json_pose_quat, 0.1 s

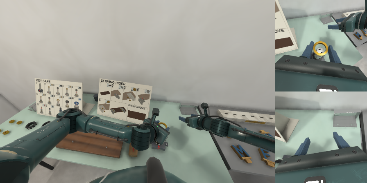R 530 -245 913, 72 24 -65, 34 -94 3, 78. L 403 -73 970, 65 -47 -59, -58 -81 1, 48. Base. Camera 115 13 1401, 79 12 -60, 15 -99 0
{"right": {"position": [0.530, -0.245, 0.913], "rotation": [0.058, -0.894, -0.163, -0.413], "gripper": 0.078}, "left": {"position": [0.403, -0.073, 0.970], "rotation": [0.141, 0.850, -0.270, 0.429], "gripper": 0.048}, "base": [0.000, 0.000, 0.000]}

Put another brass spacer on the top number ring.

{"left": {"position": [0.402, -0.073, 0.967], "gripper": 0.039}}
